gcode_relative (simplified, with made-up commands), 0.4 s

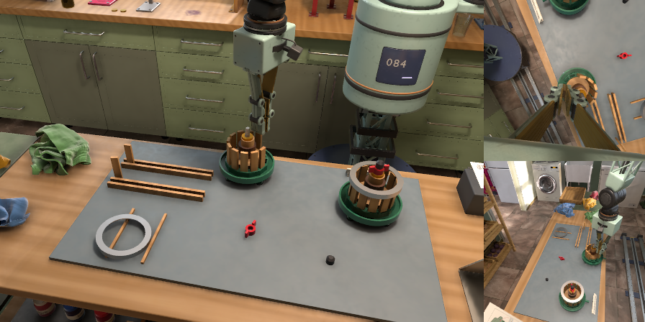R 532 -381 137, 0 1 -100, 87 -49 0, 6. Camera 1368 -293 687, -77 -12 -62, -17 99 1

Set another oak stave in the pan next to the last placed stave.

G91 G1 X-0.3 Y-0.2 Z-2.2 A-0.4 B0.0 C-0.5 S0.0
